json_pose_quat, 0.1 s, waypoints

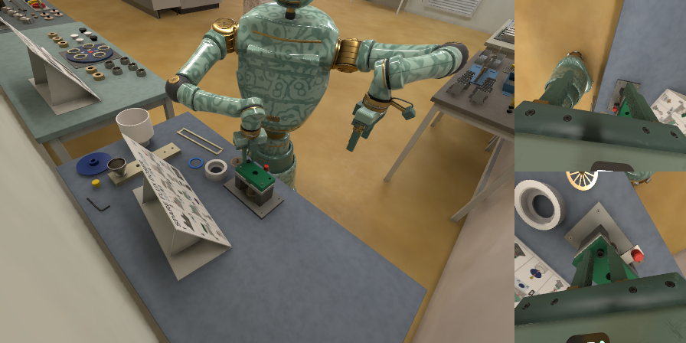R 426 -40 143, 0 0 -100, -51 86 0, 24. L 435 300 328, 0 0 -100, 86 -51 0, 81. Base. Camera 1089 104 792, -68 -11 -73, -23 97 7
{"right": {"position": [0.426, -0.040, 0.143], "rotation": [0.002, 0.266, -0.964, -0.001], "gripper": 0.024}, "left": {"position": [0.435, 0.300, 0.328], "rotation": [0.001, -0.870, -0.492, 0.000], "gripper": 0.081}, "base": [0.000, 0.000, 0.000]}

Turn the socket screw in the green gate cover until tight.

{"right": {"rotation": [0.002, 0.615, -0.789, -0.003]}, "left": {"rotation": [0.001, -0.872, -0.490, 0.002]}, "base": [0.000, 0.000, 0.001]}
